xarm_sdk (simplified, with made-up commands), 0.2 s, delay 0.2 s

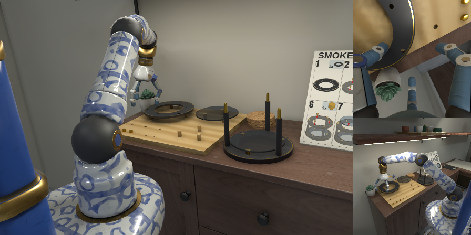R 556 302 91, -12 17 -98, -54 81 21, 99, tips 0 -58 147, 50 28 147, -50 28 147. Base. Camera -363 -544 431, 76 56 -33, 57 -82 -9
arm.set_servo_cartesian([555.7, 301.9, 90.5, 167.8, -0.3, -146.4])
arm.set_gripper_position(591)
arm.move_thumb(0.0, -58.0, 147.0)
arm.move_index(49.6, 28.5, 146.7)
arm.move_middle(-49.5, 28.3, 146.9)
base.move(0.0, 0.0, 0.0)

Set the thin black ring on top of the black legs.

arm.set_servo_cartesian([555.0, 300.2, 76.0, 167.8, -0.1, -146.4])
arm.set_gripper_position(595)
arm.move_thumb(0.0, -57.8, 147.1)
arm.move_index(50.0, 28.6, 146.7)
arm.move_middle(-49.9, 28.4, 146.9)
base.move(0.1, 0.1, 0.0)
